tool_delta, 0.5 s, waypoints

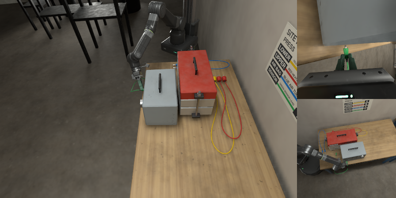R -141 882 922, 20 74 -64, -5 -64 -76, 12. Base. Camera 1800, -8 73 68, 99 10 0

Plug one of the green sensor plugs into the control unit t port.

R510500503500500500488 B500500500
